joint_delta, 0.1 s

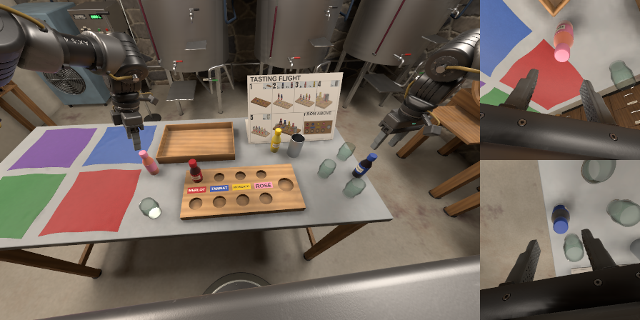R joints 126 58 -140 87 -73 19 109, 493 -551 183, 0 0 -100, -9 100 0, 60. L joints 115 10 -145 71 -69 38 -98, 604 303 189, -15 24 -96, -85 -53 0, 60. Torso joints 776. Base. Camera 126 -9 617, 63 -7 -77, -12 -99 0

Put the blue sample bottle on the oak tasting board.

L490504518483469487462500
